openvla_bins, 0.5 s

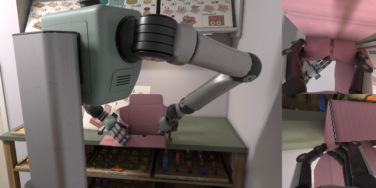R 128 198 1203, -9 50 86, -99 -1 -10, 2, tips 0 -13 142, 23 11 145, 0 7 147, -23 1 144. L -77 219 1221, 78 63 7, 7 -20 98, 126, tips 0 82 142, 23 -69 148, 0 -72 147, -23 -72 146. Base. Camera 508, -2 -98 -21

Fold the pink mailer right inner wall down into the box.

128 135 129 126 130 120 0 128 128 128 128 125 127 128 129 129 128 130 130 128 128 128 128 128 128 255 128 128 128 128 128 128 128 128 128 128 128 128 128 128 128
